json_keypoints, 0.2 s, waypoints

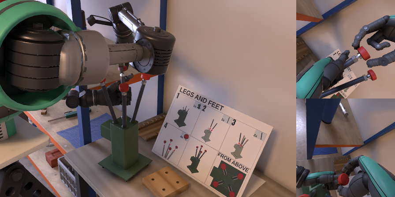R 516 81 395, -15 -15 -98, 79 57 -22, 35, tips 15 21 124, 24 71 126, 7 72 125, -10 40 66, -21 39 59. L 508 16 317, 23 -96 15, -96 -20 18, 0, tips 65 -97 78, 23 -44 57, 5 -45 54, -12 -45 55, -29 -43 66. Base. Camera -284 -741 897, 66 58 -48, 66 -75 1
{"right": {"points": [534.7, 99.1, 511.9, 494.4, 65.0, 400.7, 538.0, 96.4, 388.9], "thumb": [14.9, 21.5, 124.1], "index": [24.2, 71.4, 125.6], "middle": [6.5, 71.6, 125.3], "ring": [-9.6, 39.9, 65.7], "little": [-21.0, 38.9, 58.8]}, "left": {"points": [480.6, 131.4, 298.4, 498.6, 14.1, 318.6, 517.9, 18.1, 314.9], "thumb": [65.0, -97.1, 77.9], "index": [23.1, -43.9, 57.5], "middle": [5.1, -45.0, 54.3], "ring": [-12.3, -44.6, 55.0], "little": [-28.6, -43.4, 65.8]}, "base": [0.0, 0.0, 0.000]}

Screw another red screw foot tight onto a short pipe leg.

{"right": {"points": [533.4, 98.8, 513.8, 505.0, 58.9, 401.3, 526.4, 103.8, 391.4], "thumb": [14.9, 24.5, 124.1], "index": [24.2, 68.4, 125.6], "middle": [6.5, 68.6, 125.3], "ring": [-9.6, 39.9, 66.1], "little": [-21.4, 39.0, 59.4]}, "left": {"points": [478.0, 133.3, 299.4, 496.2, 15.5, 316.8, 515.4, 19.7, 313.1], "thumb": [64.8, -95.1, 79.9], "index": [23.3, -45.1, 56.1], "middle": [5.1, -46.6, 53.2], "ring": [-12.4, -45.9, 52.7], "little": [-28.6, -43.4, 63.8]}}
